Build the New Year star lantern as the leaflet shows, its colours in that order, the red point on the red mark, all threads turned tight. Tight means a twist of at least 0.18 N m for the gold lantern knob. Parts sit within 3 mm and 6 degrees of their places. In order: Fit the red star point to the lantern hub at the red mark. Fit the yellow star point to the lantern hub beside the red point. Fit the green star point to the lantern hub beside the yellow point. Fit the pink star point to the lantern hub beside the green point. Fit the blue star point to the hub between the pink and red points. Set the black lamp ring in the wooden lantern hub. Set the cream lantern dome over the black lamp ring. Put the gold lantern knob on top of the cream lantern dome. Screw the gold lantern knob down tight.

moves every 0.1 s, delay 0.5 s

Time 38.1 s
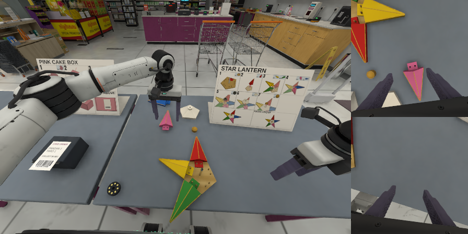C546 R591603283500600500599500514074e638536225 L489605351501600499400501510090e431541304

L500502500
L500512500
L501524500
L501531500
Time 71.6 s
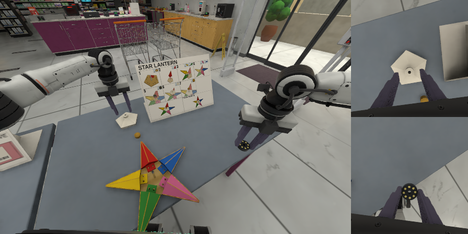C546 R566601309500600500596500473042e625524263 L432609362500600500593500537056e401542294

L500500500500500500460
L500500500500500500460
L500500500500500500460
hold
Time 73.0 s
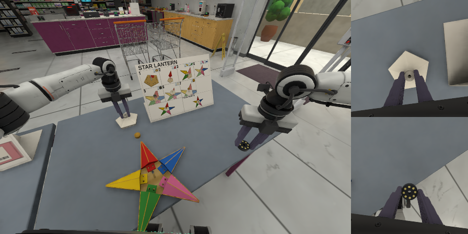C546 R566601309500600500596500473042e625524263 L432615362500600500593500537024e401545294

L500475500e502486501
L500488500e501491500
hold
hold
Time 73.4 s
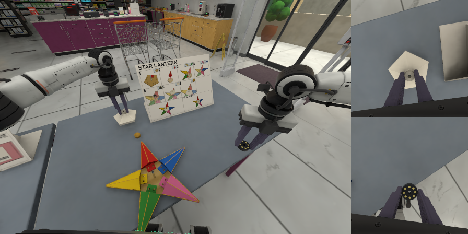C546 R566601309500600500596500473042e625524263 L432606362500600500593500537024e401540294

hold
R488500497500501500500
R474500493500502500500
R460501490500503500500e480491524
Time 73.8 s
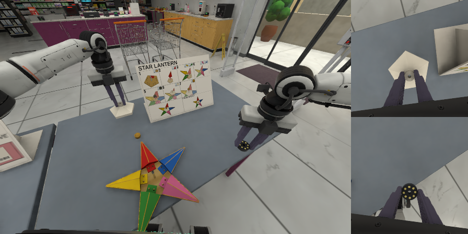C546 R566602309500600500596500473042e625524263 L432594362500600500593500537024e401535294

R450501487500504500500e473489530
R445501486500504500500e465491534
R443501485500504501500e459493534
R442501485500504501500e456494532
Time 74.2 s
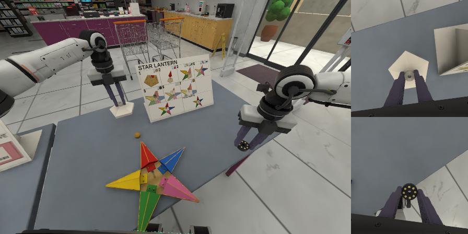C546 R564601309500600500596500472042e624523264 L432594362500600500593500537024e401535294

R442501485500504501500e453494529
R443501485500504501500
R443501485500504501500
R443501485500504501500
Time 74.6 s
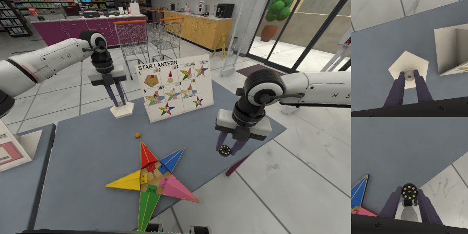C546 R544602303501600500594499467042e612519277 L432594362500600500593500537024e401535294

R443501485500504501500
R444501486500503501500e446501508
R449501487500503501500e449500503
R460501490500503501500
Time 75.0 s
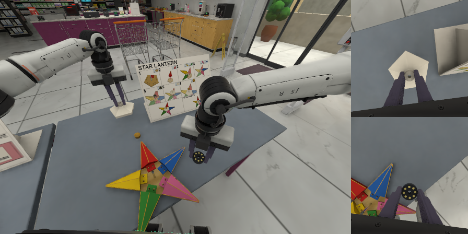C546 R521602297501600500592499462042e590517291 L432594362500600500593500537024e401535294

R473501493
R487500497
hold
hold
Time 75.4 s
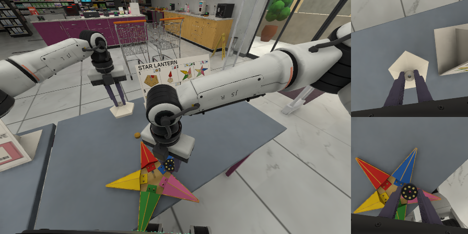C546 R493603290501600500590499456042e564517297 L432594362500600500593500537024e401535294

hold
hold
hold
R501501501500501500500
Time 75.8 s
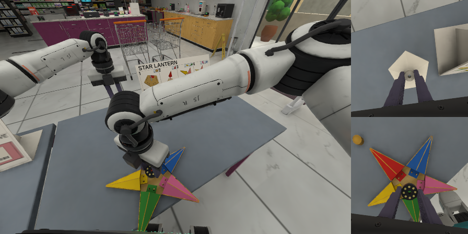C546 R480604287501600500589499453042e551518297 L432595362500600500593500537024e401535294

R500503501
R500505501
R500506500
R500506500
R500505500
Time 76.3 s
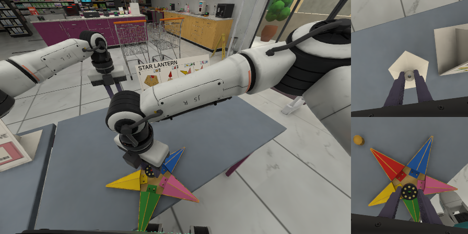C546 R480603287500600500589500454042e552518297 L432595362500600500593500537024e401535294

R500505500
R500505500
R500504500
R500502500501501500500
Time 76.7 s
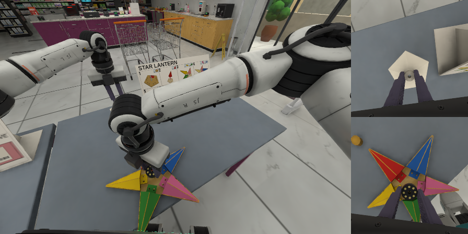C546 R480606287500600500588499453042e552519297 L432595362500600500593500537024e401535294

hold
R500500500500500500500
hold
hold
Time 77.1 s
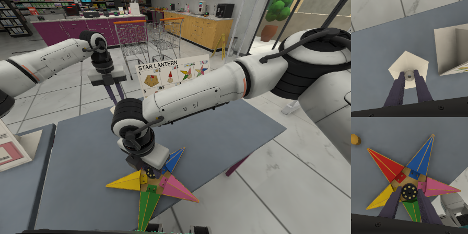C546 R480608287500600500588500453042e551520297 L432595362500600500593500537024e401535294

R500509500
R500519500
R500523500
R500522500
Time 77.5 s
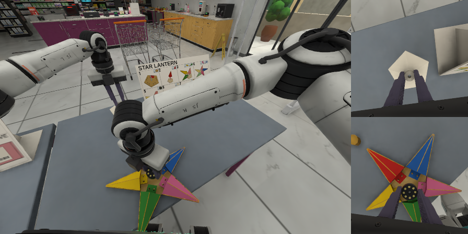C546 R480608287500600500588500452042e551520297 L432595362500600500593500537024e401535294

R500518500
R500513500
R500507500
hold
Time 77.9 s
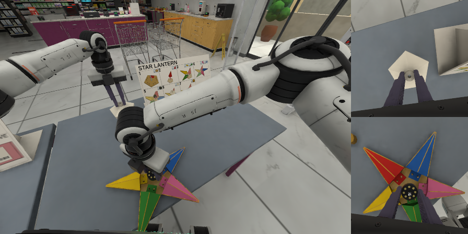C546 R480613287500600500588500452042e550523298 L432595362500600500593500537024e401535294

hold
R500500500500500500510
R500500500500500500508
hold
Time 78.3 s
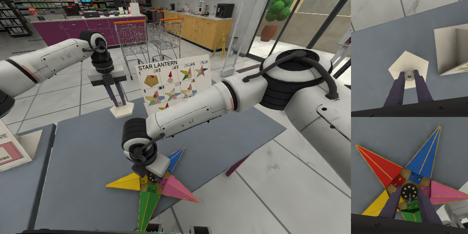C546 R480621287500600500588500452042e549527298 L432595362500600500593500537024e401535294

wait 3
R500498500 L501500498
R500488500 L506500490500502500500
R501475500 L512500480500504500500
R509463501500501500500 L520499468500507500500
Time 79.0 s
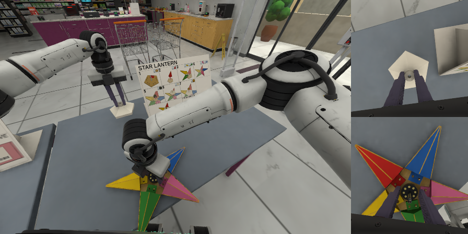C546 R480621287500600500588500452050e549527298 L432595362500600500593500537024e401535294

R520459502500504500500 L527499459500509500500
R537471504500507500500e540478496 L530500454499510500500
R552487506500508500500e552486494 L530500452498510499500
R558497507499509500500e557492491 L530500452499510499500
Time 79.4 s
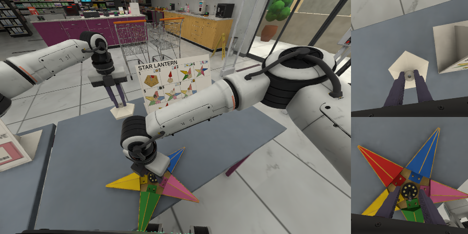C546 R480617287500600500588500452050e549526298 L434595359500600500594500535024e400535294

R559500507499510499500e557497488 L531500452499510500500
R558500506500510499500e557500483 L531500452499510500500
R559501506500510499500e555503478 L531500452498511500500
R559501507499510499500e555502472 L531500451498511500500
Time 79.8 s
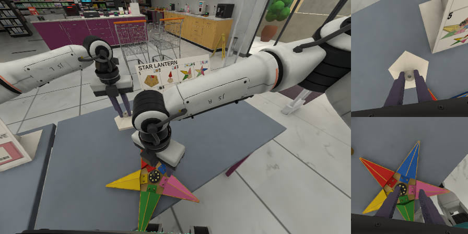C546 R492603289499600501584501446050e561516297 L446594341499600501598500522024e393536289

R559501507499510499500 L531500452499510500500
R558501506500510499500 L532500452499510499500
R558501507500510499500 L531501453499510499500
R556500507500510499500 L526510459499509500500
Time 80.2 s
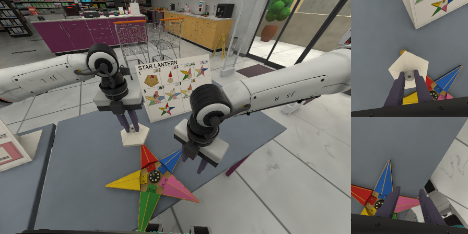C546 R518603291499600501575501434050e587514291 L459594320500600501600500506024e391536288

R552501506500509499500 L521519468499507500500
R540501505500507499500e520505470 L512523482e512509507
R527500503500504499500e510501481 L504521494
R513500502500502498500e505501492 L500512499
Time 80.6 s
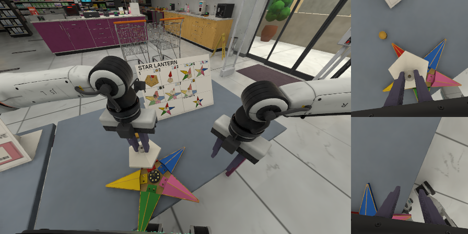C546 R544603294499600500564501423050e612517276 L473594299500600501600500490024e397536292

Re501502500
R501500501 L500500501
R500499500500500500500
R500500500
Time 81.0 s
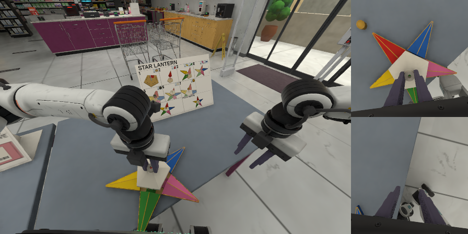C546 R563603296499600500554501416050e626522259 L480602287500600500598501482024e406539297

L500500500
L500502500500501500500
L500504499
L500505499
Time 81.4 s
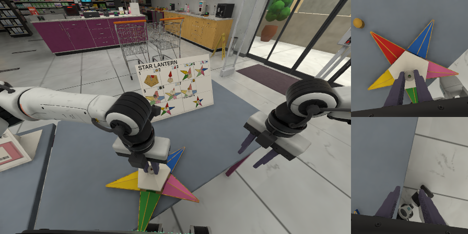C546 R566603297500600500554500416050e628522257 L480604287500600500598500483024e405540297

L500505500
L500505500
L500505500
L500505500
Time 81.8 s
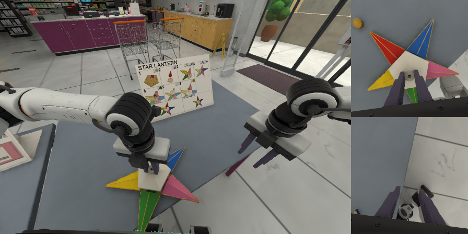C546 R566603297500600500554500416050e628523257 L480605287500600500598500482024e405540297

L500505500
L500505500
L500505500
L500505500
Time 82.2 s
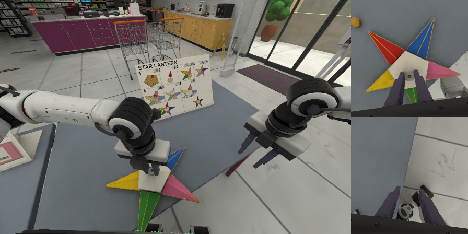C546 R566603297500600500554500416050e628523257 L480607287500600500598500482024e405542297

L500505500
L500505500
L500505500
hold
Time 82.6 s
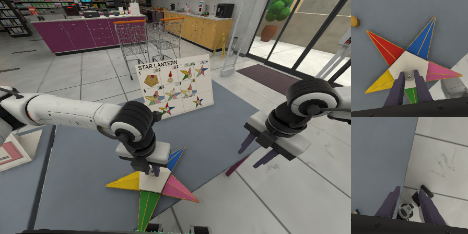C546 R566603297500600500554500416050e628523257 L480610287500600500598500482024e406543297

hold
hold
L500500500500500500518
hold
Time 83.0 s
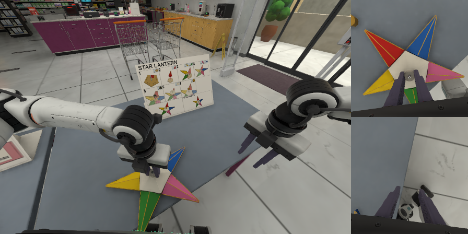C546 R566603297500600500554500416050e628523257 L480612287500600500598500482024e405544296

hold
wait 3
L499494501
L499483502500498500500
L495478509500492500500
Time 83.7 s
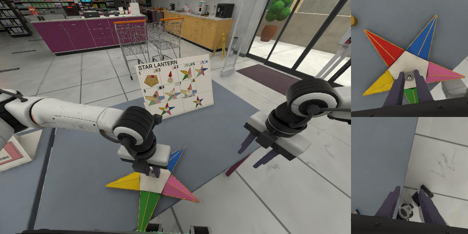C546 R566603297500600500554500416050e628523257 L480612287500600500598500482036e405545296

L489481520500483500500
L482488532500473500504
L476497542500464500500
L473502547500459500507
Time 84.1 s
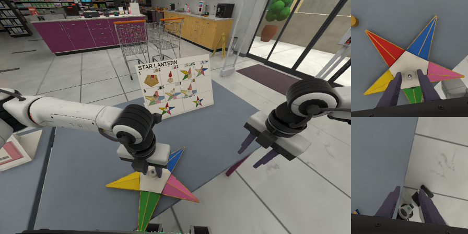C546 R566603297500600500554500416050e628523257 L480610287500600500598500482042e405544296

L472503549500458500500
L473503549501458501509
L473503548501459501500
L475503543501463500500e497496498
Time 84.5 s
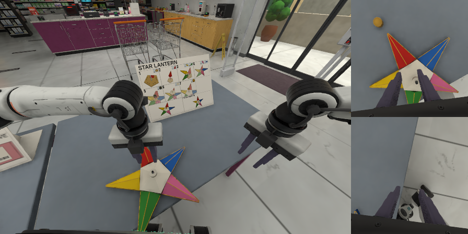C546 R566603297500600500554500416050e628523257 L474603298500600500599500514042e400540294

L480502536501469500500e500498500
L485501528501477500503e503500502
L490502519501485500500
L494501511501491500500
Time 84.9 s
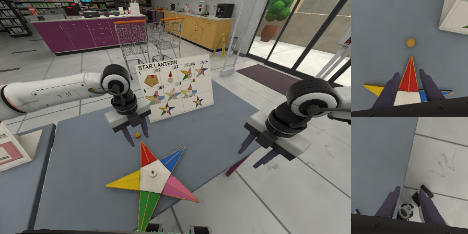C546 R566603297500600500554500416050e628523257 L462605319500600500570501571052e393541289

hold
L500499501
hold
hold
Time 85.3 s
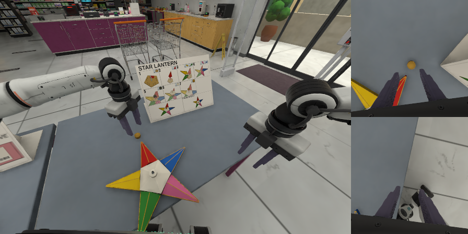C546 R566604297500600500554500416050e628523257 L453606334500600499534501594055e393541289

L500511499500503500500
L500523499500505500500
L500530499500505500500
L500532500500504500500
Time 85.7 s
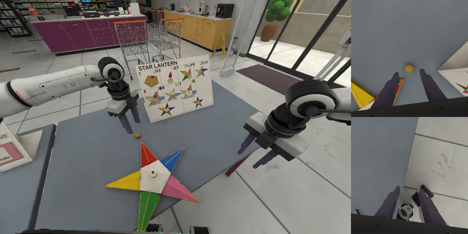C546 R566604297500600500554500416050e628523257 L452606336500600500528500596055e393541289

L501528500500502500500
L500520500501501500500
L500511500
hold
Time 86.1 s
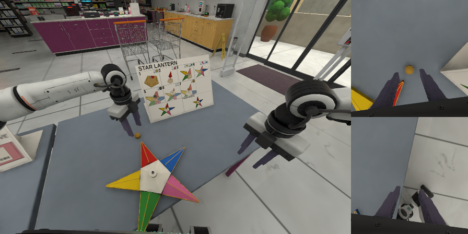C546 R566604297500600500554500416050e628523257 L452613336500600500533500594055e393543289

hold
L500499500500500500460
hold
hold
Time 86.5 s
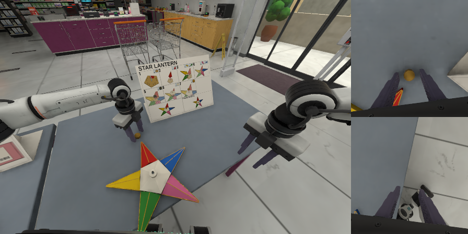C546 R566604297500600500554500416050e628523257 L452624336500600500536500593055e394548289

hold
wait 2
L500499500
L500491500
L500480500
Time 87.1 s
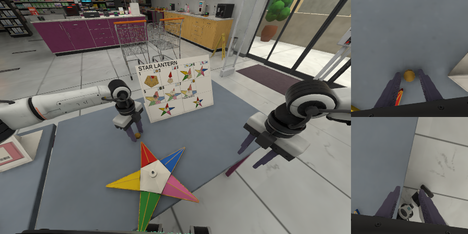C546 R566604297500600500554500416050e628523257 L452624336500600500536500593047e394549289

L500471500
L500466500
L500470499
L500479499
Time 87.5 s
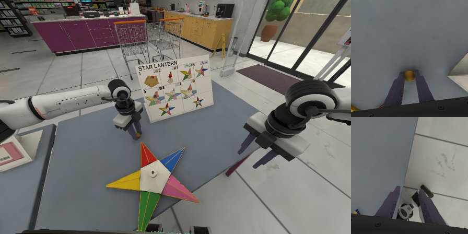C546 R566604297500600500554500416050e628523257 L452624336500600500536500593027e394548289

L500490500
hold
hold
L503500496500493500500
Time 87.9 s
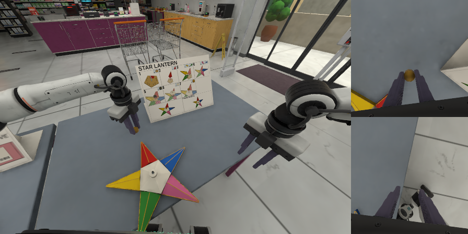C546 R566604297500600500554500416050e628523257 L452610336500600501536499593027e393544289

L506500491500484500500
L510499485500475500500
L512499480499467500500e501498501
L514499477499462500500e501497501
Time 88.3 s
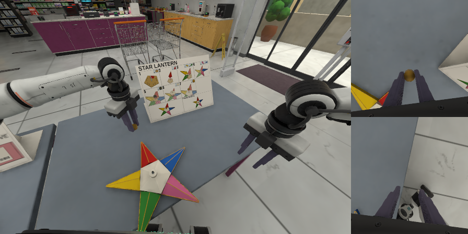C546 R566604297500600500554500416050e628523257 L452606336500600500536500593027e393542289

L515499477500460500500
L515499476500459500500
L515499476500459499500
L515498476500459499500
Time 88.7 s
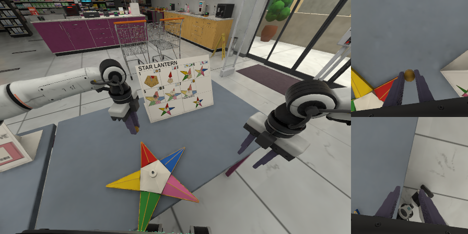C546 R566604297500600500554500416050e628523257 L456606331500600500507500600027e393542289

L515499476500459500500
L514499476499458500500
L514499476499458500500
L515499476500459500500e508497506
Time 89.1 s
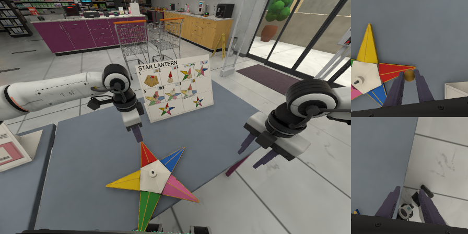C546 R566603297500600500554500416050e628523257 L462606320500600500448500586027e394541289

L515499476500459500500
L515499476499459500500
L515499476499459500500
L515499476500458500500
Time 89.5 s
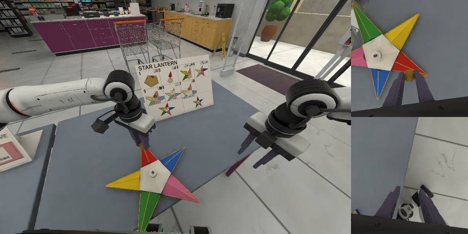C546 R566603297500600500554500416050e628523257 L469605309500600500408500538027e395542291

R500500500 L515499476500459500500
L514499478499462500500
L512499480499465500500
L509499485500474500500
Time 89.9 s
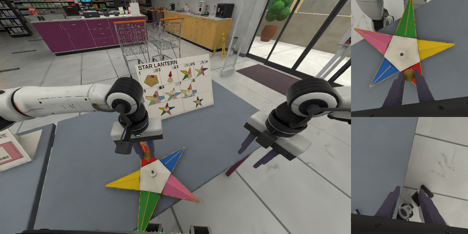C546 R566603297500600500554500416050e628523257 L475604299500600500403500477027e400541294

L506500490500483500500
L502500495500491500500
hold
hold
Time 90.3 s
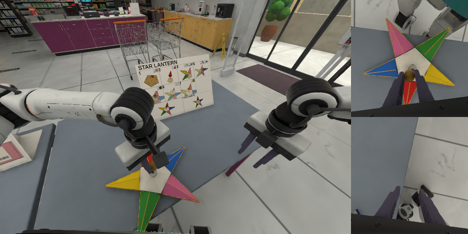C546 R566603297500600500554500416050e628522257 L482604289500600500433500426027e407542297

hold
hold
L499501501
L497502502
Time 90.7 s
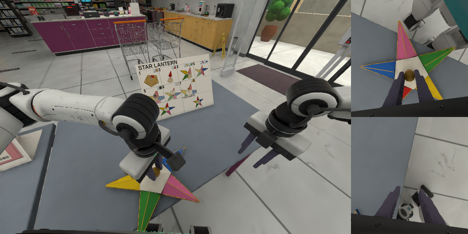C546 R566603297500600500554500416050e628522257 L484603285500600500451500413027e410543299

L496502503
L496502502
L496502502
L495502503
L496503503
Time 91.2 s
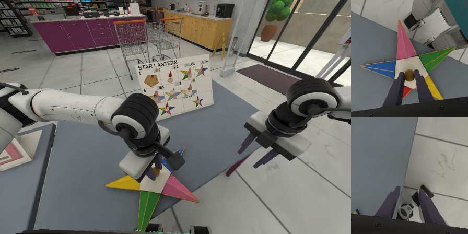C546 R566603297500600500554500416050e628522257 L483604285500600500451500413027e410543299

L497503502
L498503501
L499504501
L500504500
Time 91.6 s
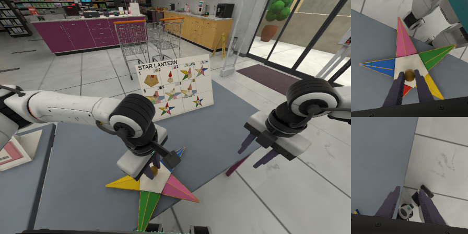C546 R566603297500600500554500416050e628523257 L481605286500600500451500413027e408543298

L500504500
L500504500
L500504500
hold
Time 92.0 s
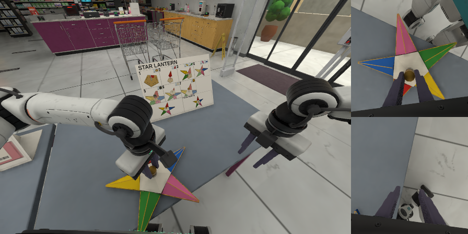C546 R566603297500600500554500416050e628523257 L480606287500600500451500413027e406544297

L500500500
hold
hold
hold
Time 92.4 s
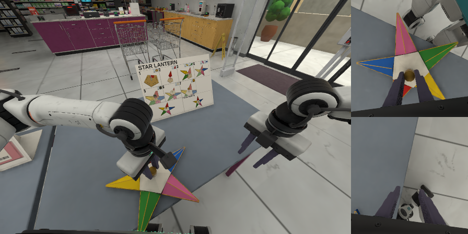C546 R566603297500600500554500416050e628523257 L480608287500600500451500413027e406545297

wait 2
L500501500
L500503500500504500500
L500503500500524500500
L500503500500546500500
L500503500500556500500
L500503500500557500500
L500503500500557500500
L500503500500558500500e499496500
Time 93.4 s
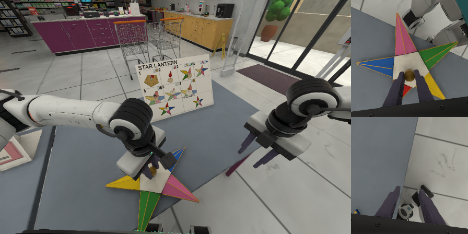C546 R566603297500600500554500416050e628523257 L480608287500600500449500414027e406545297

L500503500500558500500
L500503500500558500500
L500503500500558500500
L500503500500558500500
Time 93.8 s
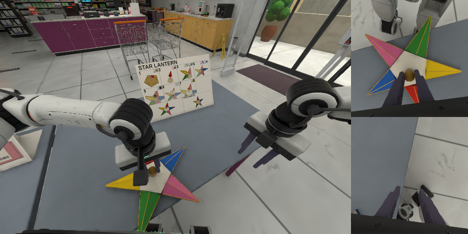C546 R566603297500600500554500416050e628523257 L480608287500600500404500474027e406544297

L500503500500557500500
L500503500500557500500
L500503500500558500500e501497500
L500503500500558501500
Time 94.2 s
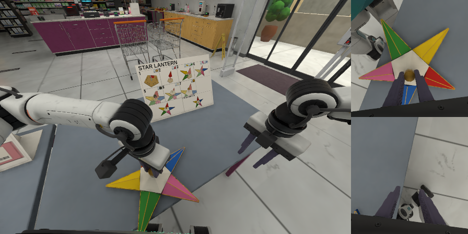C546 R566603297500600500554500416050e628523257 L480608287500600500418500557027e406543297

L500503500500558501500
L500503500500558500500
L500503500500558500500
L500503500500558500500
